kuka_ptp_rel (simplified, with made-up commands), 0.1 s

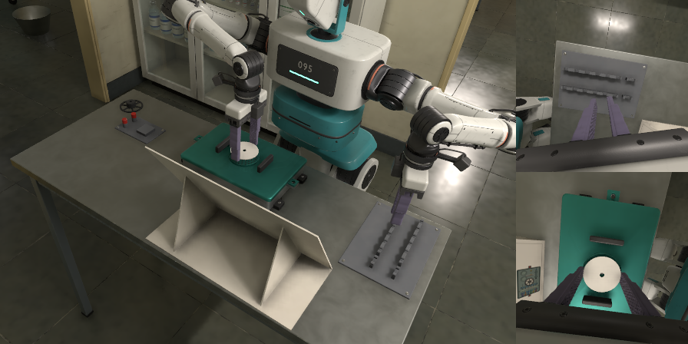R joints 119 19 -104 108 -65 79 -13, 367 -29 935, 0 0 -100, -99 -11 0, 79. L joints 143 86 -122 115 -77 107 -36, 339 420 962, 0 0 -100, 91 40 0, 23. Torso joints 277. Base. Camera 1131 594 1714, -60 -45 -66, -63 77 5

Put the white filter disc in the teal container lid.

R: PTP_REL {A1 -0.37, A2 -0.03, A3 -0.28, A4 0.08, A5 -0.45, A6 -0.33, A7 0.06}
R: GRIP(68.7)
